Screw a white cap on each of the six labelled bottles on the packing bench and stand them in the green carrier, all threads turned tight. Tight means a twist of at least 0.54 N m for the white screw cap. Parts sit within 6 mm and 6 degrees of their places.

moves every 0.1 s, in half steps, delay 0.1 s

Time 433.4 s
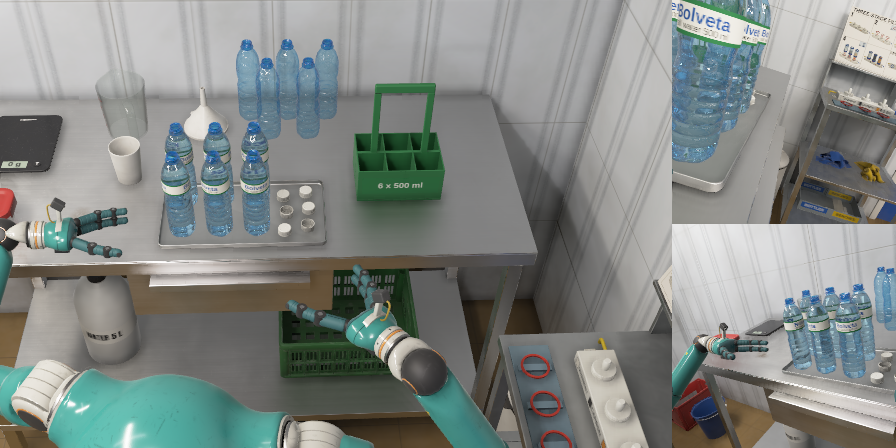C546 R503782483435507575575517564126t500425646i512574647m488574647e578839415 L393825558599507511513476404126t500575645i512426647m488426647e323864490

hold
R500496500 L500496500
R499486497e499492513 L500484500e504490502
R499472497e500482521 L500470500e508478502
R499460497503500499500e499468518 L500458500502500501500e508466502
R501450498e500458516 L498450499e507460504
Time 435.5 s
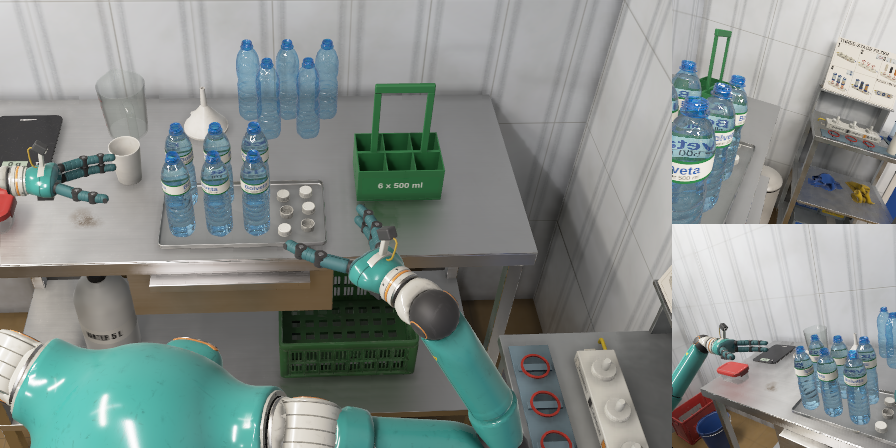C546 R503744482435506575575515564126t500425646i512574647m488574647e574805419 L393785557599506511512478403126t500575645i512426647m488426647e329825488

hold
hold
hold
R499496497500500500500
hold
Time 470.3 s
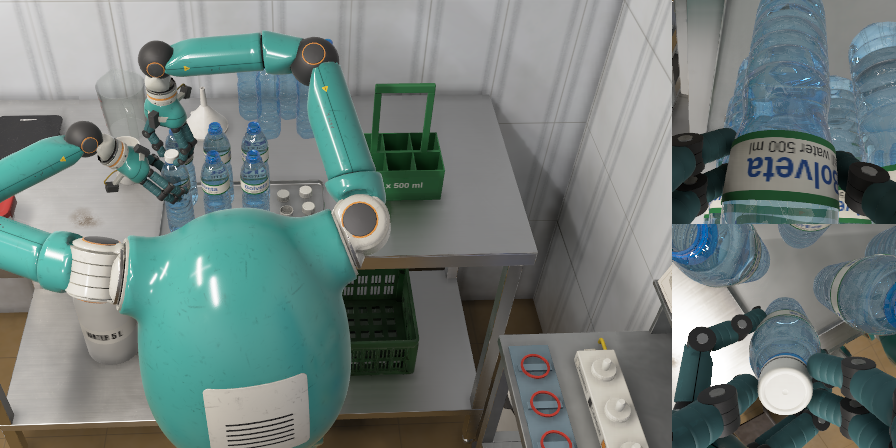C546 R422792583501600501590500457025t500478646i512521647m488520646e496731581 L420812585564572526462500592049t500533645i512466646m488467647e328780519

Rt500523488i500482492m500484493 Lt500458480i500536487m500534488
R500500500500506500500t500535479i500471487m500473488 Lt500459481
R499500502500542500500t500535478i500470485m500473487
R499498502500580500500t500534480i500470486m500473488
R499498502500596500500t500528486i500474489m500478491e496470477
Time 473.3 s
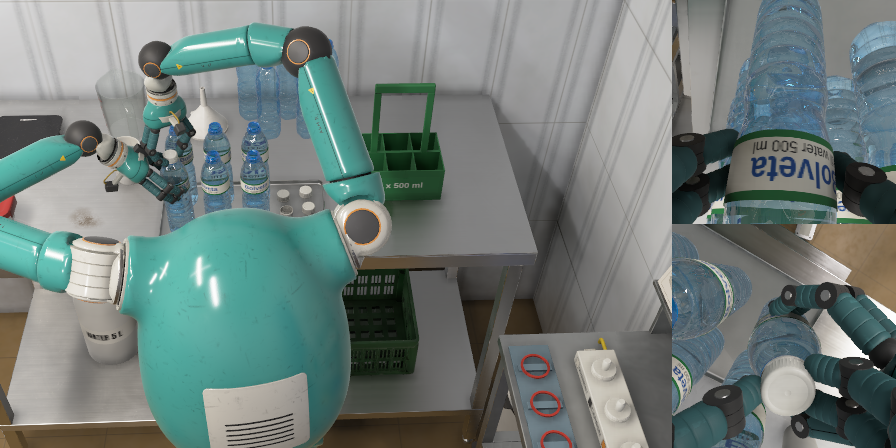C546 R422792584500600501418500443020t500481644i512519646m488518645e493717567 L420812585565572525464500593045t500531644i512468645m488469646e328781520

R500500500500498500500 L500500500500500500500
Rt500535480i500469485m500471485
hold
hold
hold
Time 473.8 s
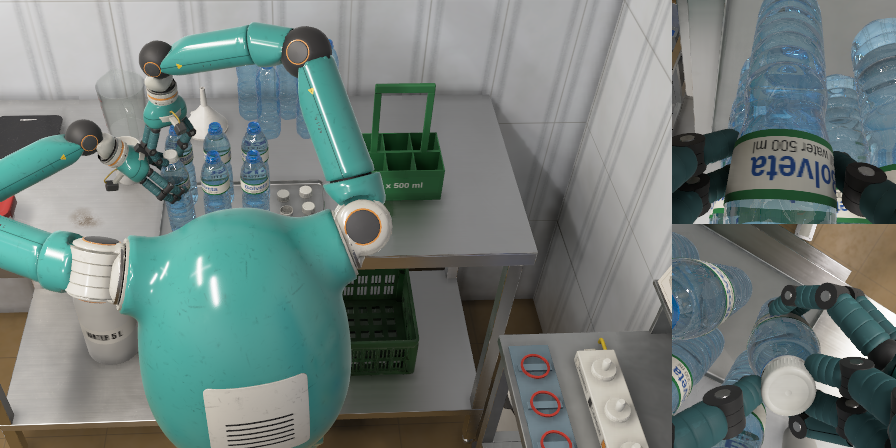C546 R422792584500600500419500442020t500482644i512520646m488518645e492716566 L420812585565572524465500594045t500531644i512468645m488469646e328781520

Lt500468488i500526493m500524493
Lt500489498i500509499m500509499
Lt500501500i500499500m500499500
Lt500502500i500498500m500498500
Lt500502499i500497500m500497500
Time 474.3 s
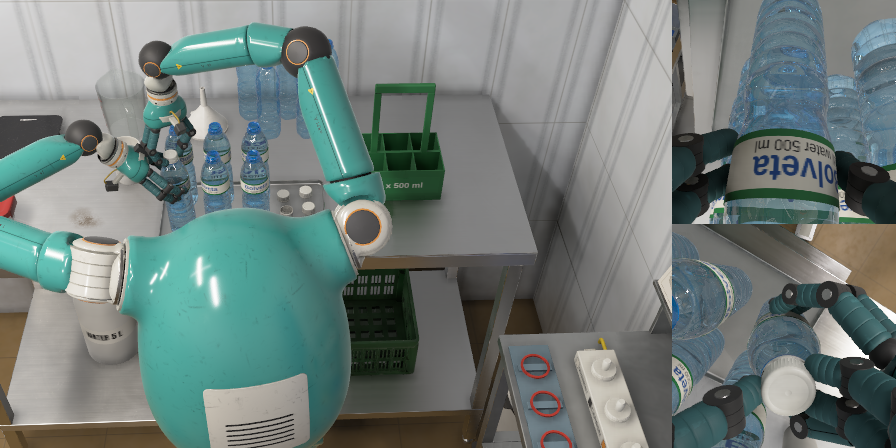C546 R422792584500600500419500442020t500481644i512520646m488518645e492716566 L420812584565572524465500593050t500534645i512466646m488467646e328781520

Lt500502500i500497500m500497500
Lt500510500i500490500m500490500
Rt500533482i500470486m500473487 Lt500510501i500489501m500489501
Rt500528487i500474489m500477490 Li500494501m500493501
Rt500524489i500477491m500480491 Lt500503500m500498500
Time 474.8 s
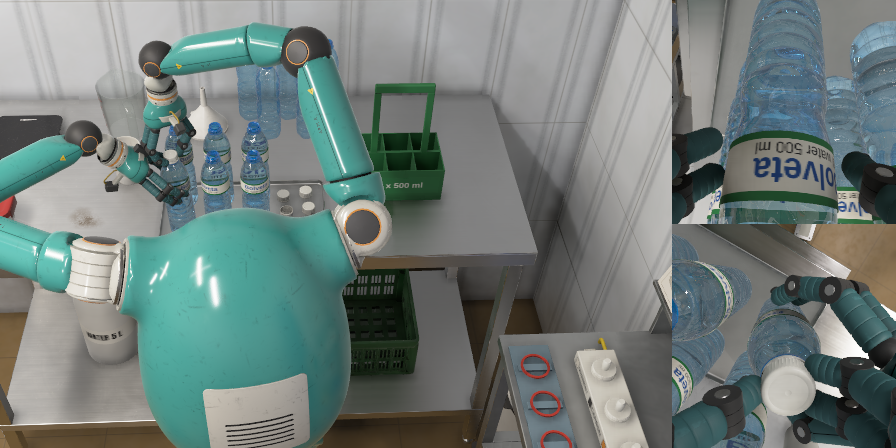C546 R422792584500600500418500443021t500481644i512520646m488518645e492716566 L420812585565572525464500593071t500544645i512455646m488456647e328781520

Li500501500
hold
hold
hold
L498498499
L489494496
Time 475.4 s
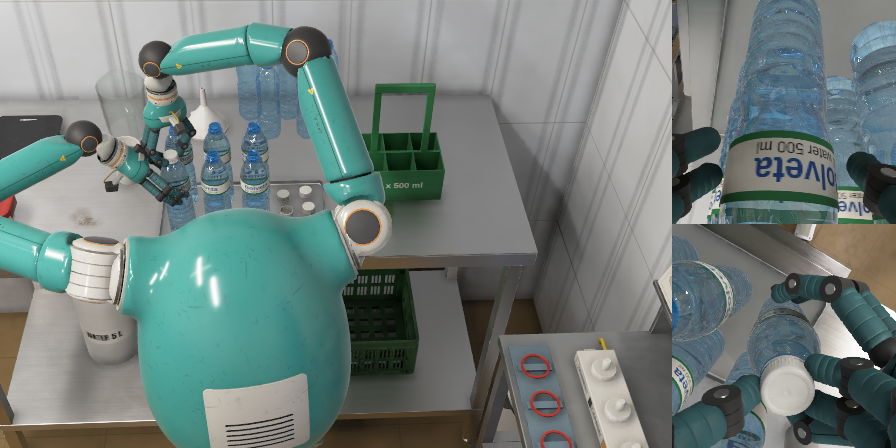C546 R422792584500600500418500443021t500481644i512520646m488518645e492716566 L420812585565572525464500593073t500545645i512456646m488456646e328781520

L477490492
L460482485
R499500497 L447476480
R501496487500502500500 L442474477
R503490474500504500500 L445474479
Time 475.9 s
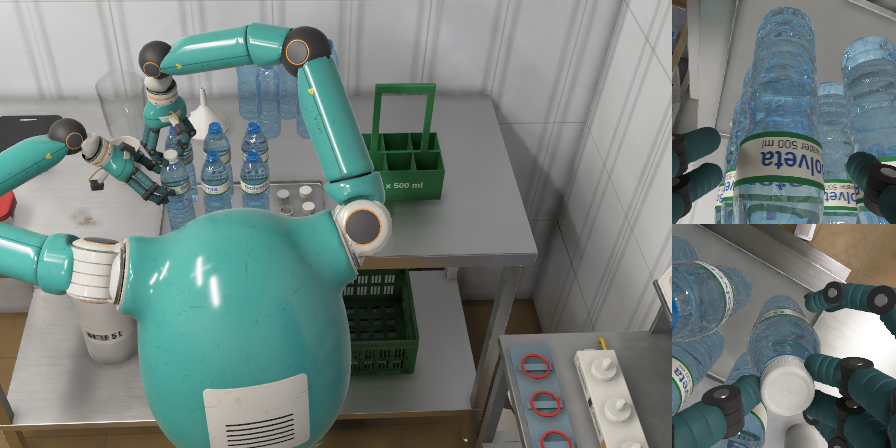C546 R422792584500600500418500443021t500481644i512520646m488518645e492716566 L412808581565572525463500593073t500545645i512456646m488456646e325776511

R506482460500506500500t500527487i500476489m500478490 L458478486
R508474448500508500500t500531484i500472487m500475488 L474486490
R515470440500508500500t500534481i500470485m500473486 L488494493
R521470441500508500500t500535479i500468484m500471485
R536474451500510500500
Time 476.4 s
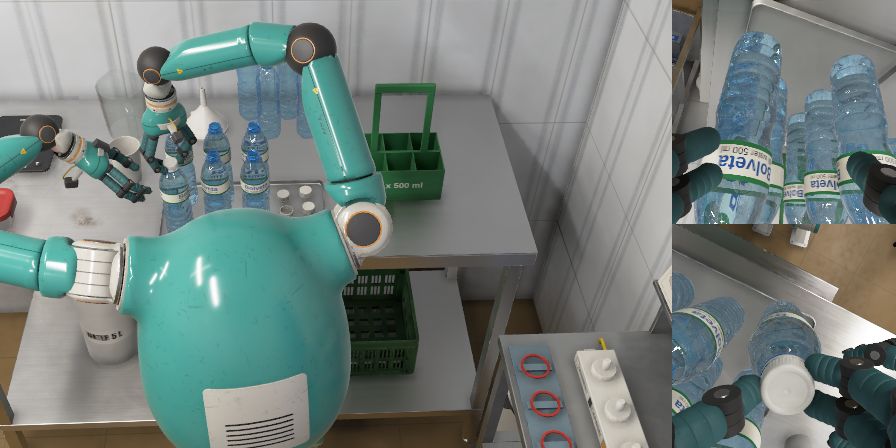C546 R424788572500600501415501448021t500481644i512520646m488517645e495710560 L402803578565572526463500593073t500545645i512456646m488456646e324770500

R551478464500510500500
R563484480498510499500
R572488494498510499500
R585490503500512500500
R596490507500512500500
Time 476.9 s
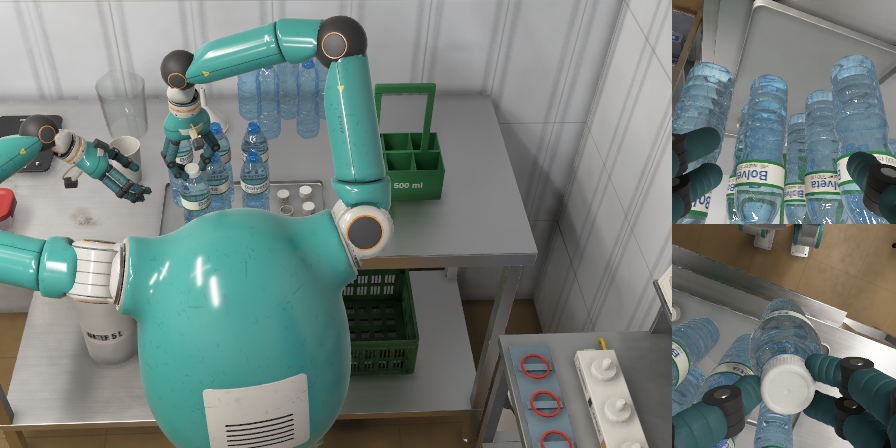C546 R439783564500600500410500456020t500481644i512520646m488517645e509703555 L402803578565572525463500593073t500545645i512456646m488456646e324770500

R603490504498512499500e604506502 L500500500
R606488506498512499500e610518508
R605486512501514498500e611530511
R602482517501514498500e608534502
R597482535499514497500e598546508
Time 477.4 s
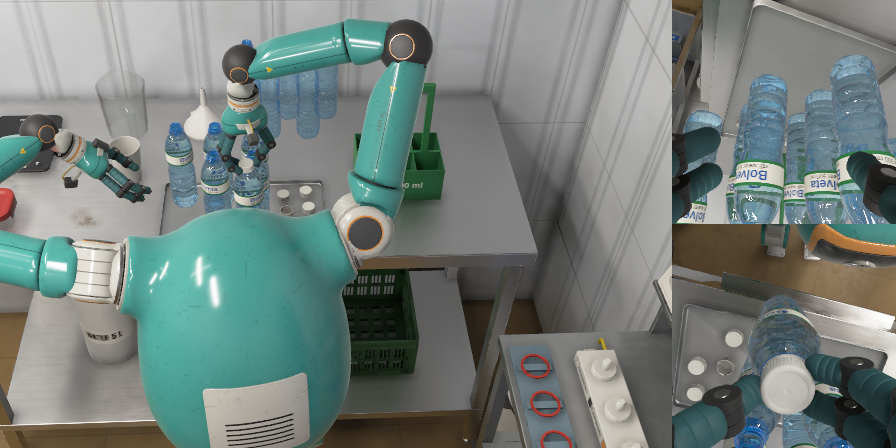C546 R466781565499600501406500467020t500481644i512520646m488517645e539706555 L402803578565572526463500593073t500545645i512456646m488456646e324770500

R587474553501514498500e586550509
R576470569501514498500e564540503
R566466580501514498500
R559464585499514497500
R555466587499514497500
